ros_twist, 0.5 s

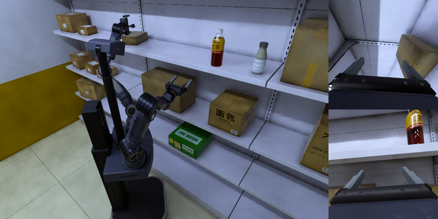R 419 157 1315, 66 65 37, 70 -71 0, 110. L 67 693 1584, 28 96 -4, -1 -4 -100, 110. Camera 230 -1009 1880, 4 83 -56, 100 -8 -5

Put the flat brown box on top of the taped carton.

right_twist: {linear: {x: 0.000, y: 0.001, z: 0.000}, angular: {x: 0.00, y: 0.00, z: 0.00}}
right_gripper: {position: 0.110}
left_twist: {linear: {x: 0.068, y: 0.189, z: -0.021}, angular: {x: 0.00, y: 0.00, z: 0.00}}
left_gripper: {position: 0.110}
